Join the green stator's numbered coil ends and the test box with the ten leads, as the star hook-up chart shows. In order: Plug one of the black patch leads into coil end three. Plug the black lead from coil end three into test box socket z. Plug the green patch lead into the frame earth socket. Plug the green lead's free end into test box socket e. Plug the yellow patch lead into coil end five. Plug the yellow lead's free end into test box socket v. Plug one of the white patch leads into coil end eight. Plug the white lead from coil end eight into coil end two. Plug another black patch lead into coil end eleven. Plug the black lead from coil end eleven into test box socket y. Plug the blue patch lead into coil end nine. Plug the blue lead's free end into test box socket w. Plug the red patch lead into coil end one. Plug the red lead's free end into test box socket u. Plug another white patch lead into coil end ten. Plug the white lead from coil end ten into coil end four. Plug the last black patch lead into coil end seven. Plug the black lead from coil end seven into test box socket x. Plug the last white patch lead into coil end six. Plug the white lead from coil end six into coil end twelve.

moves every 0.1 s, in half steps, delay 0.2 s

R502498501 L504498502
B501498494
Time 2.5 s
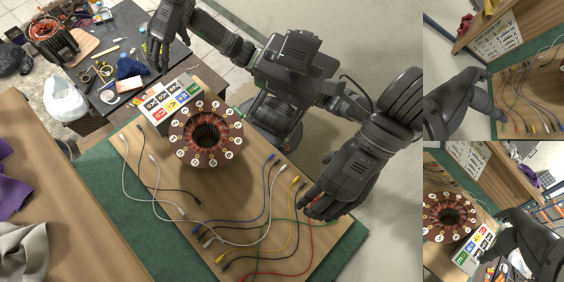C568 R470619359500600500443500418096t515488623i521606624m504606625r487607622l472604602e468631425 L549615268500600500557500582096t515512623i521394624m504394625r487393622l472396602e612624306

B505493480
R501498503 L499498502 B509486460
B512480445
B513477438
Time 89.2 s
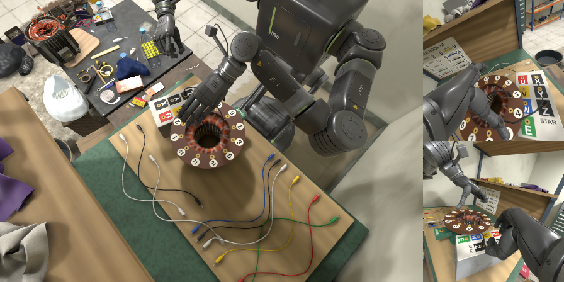C568 R467648385534575443473450418015t517526606i517567607m506544574r490540566l478539559e472633507 L485647339472596510566511575096t515535608i521371608m504371609r487371606l470376585e570622298

L507500526470524502500t500502498i500500501r500500501l500499500
L507498526470524502500t500499501i500500501m500501500r500502501l501502502
L509498525470524505500t500494504i500504502m500503502r500502502l501502502e498482504
L509500525470524505500t500498502i500503502m500503503
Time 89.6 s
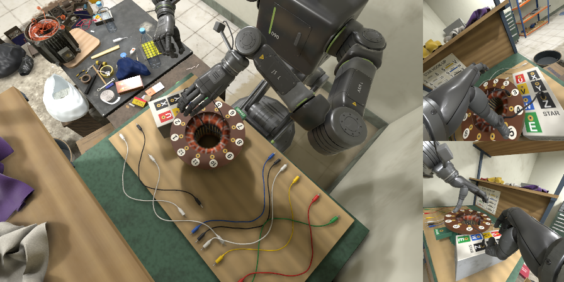C568 R467648385534575443473450418015t517526606i517567607m506544574r490540566l478539559e472632507 L486647343471596495576526559096t515533610i521374610m504372610r487373608l470378587e569620299

L509502525470524505500t500497501i500504502m500501500r500502502l500501502
L508502527471524503500t500504497i500499499m500500501l500499499
L508500524471524503500t500499501i500499500r500502501l501502502
L508500524470524502500t500496503i500502501m500502501
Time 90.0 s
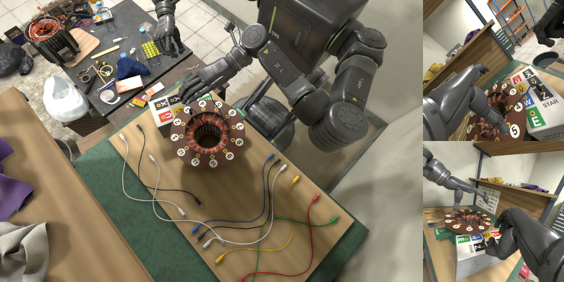C568 R467648385534575443473450418015t517526606i517567607m506544574r490540566l478539559e472632507 L487647348466592481584539539096t515529612i521378613m504375612r487376611l471380589e568617300

L509500525471524503500t500499501i500502502m500503502r500502501
L509500525471524503500t500500501i500501501m500501501
L510504523471524503500t500494504i500504502m500503502e497482505
L509506525470524505500t500500501i500501501m500502502
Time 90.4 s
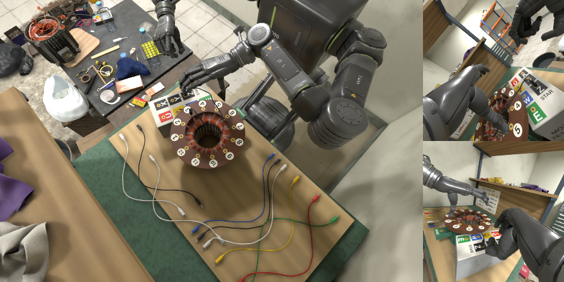C568 R467648385534575443473450418015t517526606i517567607m506544574r490540566l478539559e472632507 L488647353460586468587546515096t515528613i521378614m504377614r487378611l472383592e567614301

L510508523470524505500t500496502i500503502m500502501
L511514526470524502500t500504497i500497499m500500501
L514518525470524502500t500502498i500499499
L514522525471524503500i500499499
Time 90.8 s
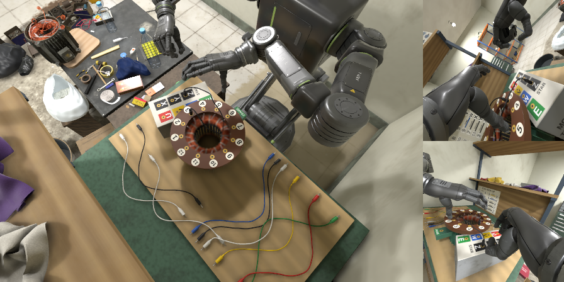C568 R467648385534575443473450418015t517526606i517567607m506544574r490540566l478539559e472632507 L489649357451577458587549489096t515525616i521381615m504379616r488378612l472383592e566612302

L516526526471524503500
L516532526471524503500e485500512
L517534527471524503500e484502510
Re500500500 L517536524470524505500e483504511
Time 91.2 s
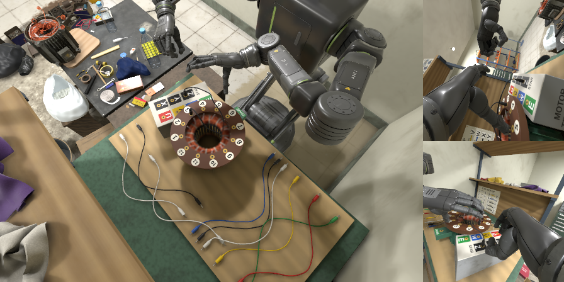C568 R467648385534575443473450418015t517526606i517567607m506544574r490540566l478539559e472632507 L491654363441565451581545462096t515528613i521379614m504378616r488378612l472383592e563612304

L517538524471524503500
L517534524471524503500
L518540525471524503500l500499499
L518538525469524504500e481526510
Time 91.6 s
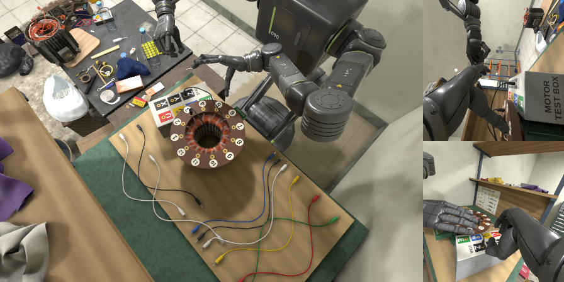C568 R467647385534575443473450418015t517526606i517567607m506544574r490540566l478539559e472632507 L493660368433554450573538443096t515528614i521379614m504378616r488378612l472383592e561612306

L517536524470522502500e486536502
L517536524471524503500e493542496
L516540522471524503500e497546494
L514544516470524505500e502548492
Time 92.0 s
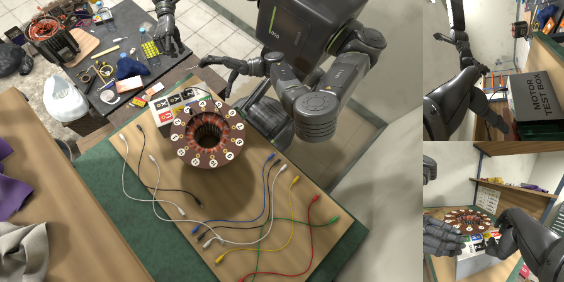C568 R467648385534575443472450418015t517526606i517567607m506544574r490540566l478539559e472632507 L496668373423542451561525425096t515528614i521379614m504378616r488378612l472383592e557617307

L511554508471522503500e507550490
L505558496477518501500
L499560484483514502500
L496558478488510501500e525538482
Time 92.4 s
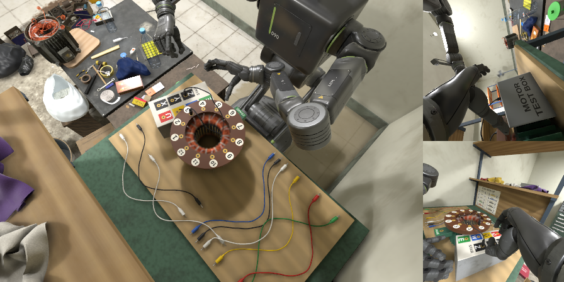C568 R467648385534575443473450418015t517526606i517567607m506544574r490540566l478539559e472632507 L498677377415531457547509412096t515528614i521379614m504378616r488378612l472383592e558627306

L495554475491508500500e534548477
L495548475493506501500e539550477
L495542479495506502500e536548483
L498522487e521526491
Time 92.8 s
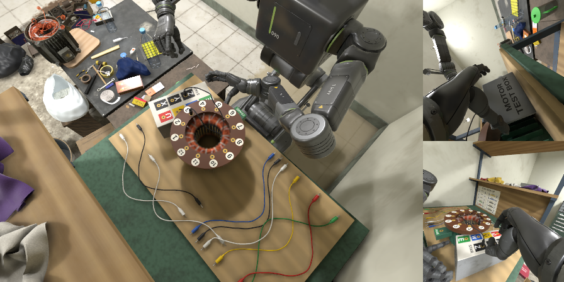C568 R467648385534575443472450418015t517526606i517567607m506544574r490540566l478539559e472632507 L497689373412527461541502409096t515528614i521379614m504378616r487378612l472383592e563635303

Le506508497
hold
hold
L487498495t500499501i500502502m500502501r500502502l500501501e508508497
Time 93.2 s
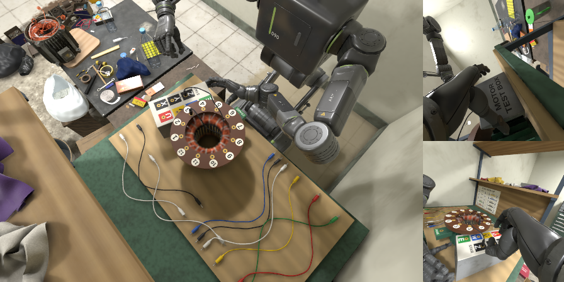C568 R467648385534575443473450418015t517526606i517567607m506544574r490540566l478539559e472632507 L496693370411525462539500408096t515528614i521379614m504378616r487378612l472383592e567641300

L473498488t500498501i500503503m500504502r500503503l500502502e514514496
L465498484t500498501l500502502e508508497
L466498487t500497502r500502501e497500501
R501498498 L479498493t500494503i500505502m500503501
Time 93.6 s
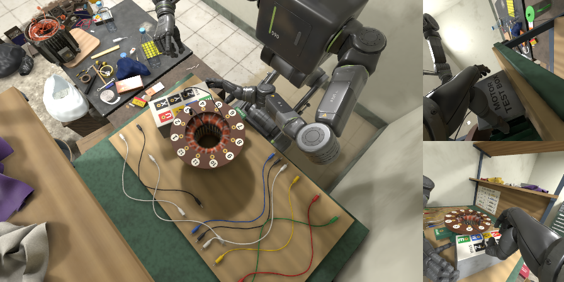C568 R467648385534575443473450418015t517526606i517567607m506544574r490540566l478539559e472632507 L492693369411525462539500408096t515526615i521382617m504381618r488381614l472384594e569643300

L493498496500500500500t500484507i500509504m500505502r500506504l500506505
Lt500487506i500507503l500501501
Lt500494503i500501501m500500501
Lt499496502m500498500r500502501
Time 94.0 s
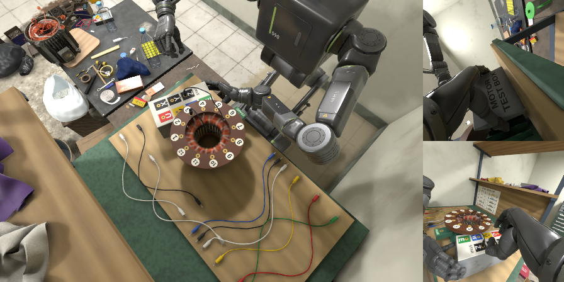C568 R467648385534575443473450418015t517526606i517567607m506544574r490540566l478539559e472632507 L489693368411525462539500408096t516524616i521386619m504385619r488384617l472385595e569643300

L498498499i500501500r500503501
Lt500496501i500503501m500500499
Lt500496501i500504501l500501501
Lt500495502i500504502m500501500
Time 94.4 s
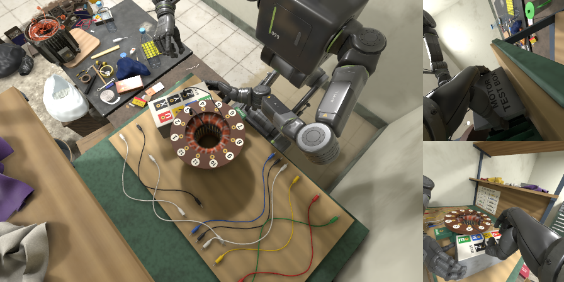C568 R467648385534575443473450418015t517526606i517567607m506544574r490540566l478539559e472632507 L489693368411525462539500408096t516521617i521385618m504385619r488386618l472385594e568642300

L497498501i500505502l500502501
L490498511500494500500t500494502m500501500r500503501
L479498518500488500500t500493503i500505502m500501500
L473500526502484501500t500491503m500501500l499501501
L466498534502482501500t499488504m500501500l499499499
L461498536502482501500t500486504i500506502e455536542
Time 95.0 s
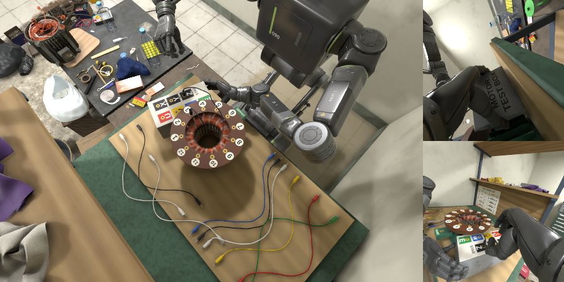C568 R467647384534575443473450418015t517526606i517567607m506544574r490540566l478539559e472632507 L488693368413525458543499410096t516522617i521387619m504386619r488387618l472386594e566643302

L456498536502482501500t500485505m500502501l500499500e463544541
L455498535502482501500t500485505i499507503l500499499e463542544
L453498534502484501500t499484506i499507503
L452500531502484501500t499482506i499508503m500501500
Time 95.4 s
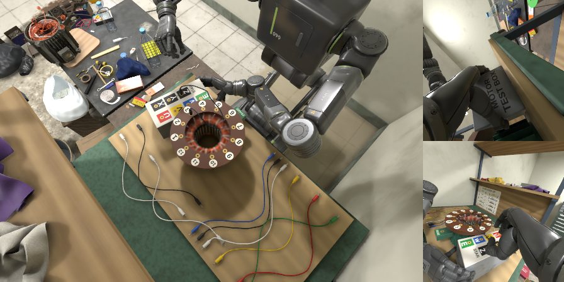C568 R468647384533575443473450418015t517526606i517567607m506544574r490540566l478539559e472632507 L483693373419525448554499416096t516522617i522387619m504387620r488387618l472383592e557651310

L450500530502482501500t499481506l499498499
L449500528502484501500t500479506i499509503m500501500r500503501
L450500526502486501500t500478506m500502500
L459498517502490501500t500477507i499509504l500501501
